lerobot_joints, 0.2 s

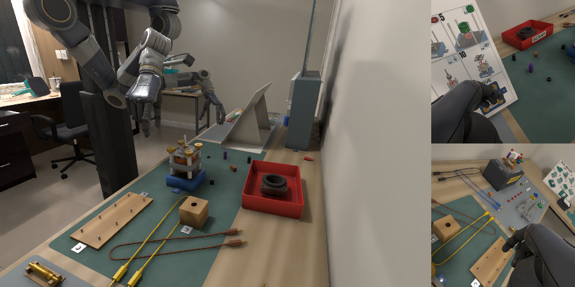R joints -85 36 69 113 -70 -98 48, 396 -151 1015, 0 0 -100, 49 -87 0, 40, tips 15 9 124, 16 84 125, 6 43 74, -10 41 66, -21 39 60. L joints 10 -26 48 113 63 -87 -43, 242 307 903, 1 -43 -90, -100 -2 0, 95, tips 15 8 124, 21 -101 126, 4 -102 125, -13 -102 121, -28 -100 105. Torso joints 685. Base. Camera 855 -502 1202, -53 75 -39, 81 59 2
{"right_j1.pos": -85.0, "right_j2.pos": 35.7, "right_j3.pos": 68.9, "right_j4.pos": 112.5, "right_j5.pos": -70.4, "right_j6.pos": -97.7, "right_j7.pos": 48.0, "right_grip.pos": 42, "right_thumb_x.pos": 15.0, "right_thumb_y.pos": 8.9, "right_thumb_z.pos": 124.5, "right_index_x.pos": 15.5, "right_index_y.pos": 84.4, "right_index_z.pos": 125.4, "right_middle_x.pos": 6.3, "right_middle_y.pos": 43.2, "right_middle_z.pos": 74.0, "right_ring_x.pos": -9.5, "right_ring_y.pos": 40.8, "right_ring_z.pos": 65.7, "right_little_x.pos": -21.3, "right_little_y.pos": 38.9, "right_little_z.pos": 59.5, "left_j1.pos": 9.7, "left_j2.pos": -26.2, "left_j3.pos": 48.0, "left_j4.pos": 112.8, "left_j5.pos": 62.6, "left_j6.pos": -87.1, "left_j7.pos": -42.9, "left_grip.pos": 99, "left_thumb_x.pos": 15.1, "left_thumb_y.pos": 8.3, "left_thumb_z.pos": 124.2, "left_index_x.pos": 20.6, "left_index_y.pos": -101.5, "left_index_z.pos": 125.5, "left_middle_x.pos": 3.5, "left_middle_y.pos": -102.2, "left_middle_z.pos": 125.2, "left_ring_x.pos": -13.0, "left_ring_y.pos": -102.2, "left_ring_z.pos": 121.5, "left_little_x.pos": -27.8, "left_little_y.pos": -100.0, "left_little_z.pos": 104.7, "t1.pos": 684.9, "forward.pos": 0.0, "left.pos": 0.0, "turn_left.pos": 0.0}

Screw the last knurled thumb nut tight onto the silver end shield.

{"right_j1.pos": -83.6, "right_j2.pos": 31.6, "right_j3.pos": 71.3, "right_j4.pos": 118.5, "right_j5.pos": -62.2, "right_j6.pos": -95.3, "right_j7.pos": 36.5, "right_grip.pos": 42, "right_thumb_x.pos": 15.0, "right_thumb_y.pos": 9.0, "right_thumb_z.pos": 124.5, "right_index_x.pos": 15.5, "right_index_y.pos": 85.3, "right_index_z.pos": 125.6, "right_middle_x.pos": 6.1, "right_middle_y.pos": 43.6, "right_middle_z.pos": 73.6, "right_ring_x.pos": -9.5, "right_ring_y.pos": 41.0, "right_ring_z.pos": 66.0, "right_little_x.pos": -20.7, "right_little_y.pos": 38.9, "right_little_z.pos": 59.0, "left_j1.pos": 9.7, "left_j2.pos": -26.1, "left_j3.pos": 48.0, "left_j4.pos": 112.8, "left_j5.pos": 62.5, "left_j6.pos": -87.1, "left_j7.pos": -42.9, "left_grip.pos": 99, "left_thumb_x.pos": 15.1, "left_thumb_y.pos": 8.1, "left_thumb_z.pos": 124.2, "left_index_x.pos": 20.6, "left_index_y.pos": -101.4, "left_index_z.pos": 125.5, "left_middle_x.pos": 3.5, "left_middle_y.pos": -102.4, "left_middle_z.pos": 125.2, "left_ring_x.pos": -13.0, "left_ring_y.pos": -102.4, "left_ring_z.pos": 121.4, "left_little_x.pos": -28.1, "left_little_y.pos": -101.0, "left_little_z.pos": 104.4, "t1.pos": 685.0, "forward.pos": -0.1, "left.pos": 0.0, "turn_left.pos": 0.0}
